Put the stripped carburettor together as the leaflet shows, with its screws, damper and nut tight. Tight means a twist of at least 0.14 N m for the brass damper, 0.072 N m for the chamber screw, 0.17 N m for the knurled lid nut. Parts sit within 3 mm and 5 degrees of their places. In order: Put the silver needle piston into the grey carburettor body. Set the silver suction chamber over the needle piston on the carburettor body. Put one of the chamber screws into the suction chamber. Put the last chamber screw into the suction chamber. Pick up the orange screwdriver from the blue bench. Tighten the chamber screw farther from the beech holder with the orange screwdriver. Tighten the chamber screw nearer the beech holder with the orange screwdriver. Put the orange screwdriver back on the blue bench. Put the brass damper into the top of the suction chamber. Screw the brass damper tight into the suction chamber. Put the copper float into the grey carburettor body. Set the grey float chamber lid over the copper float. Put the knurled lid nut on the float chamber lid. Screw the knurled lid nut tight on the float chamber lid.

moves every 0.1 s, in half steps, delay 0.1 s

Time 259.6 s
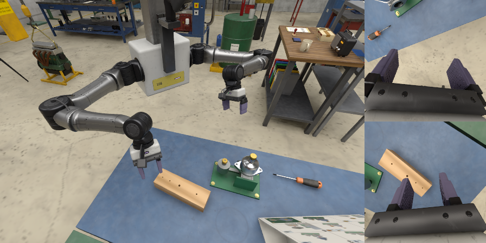C544 R471639327515591461406500465051e386602369 L564639410513592464446537575094e613608485

hold
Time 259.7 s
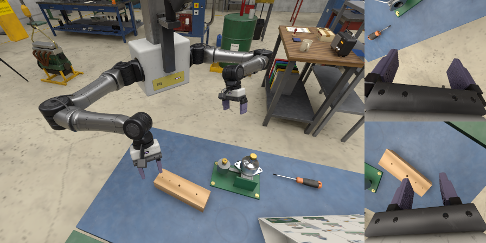C544 R471639327515591461406500465051e386602369 L564639410513592464446537575094e613608485

done
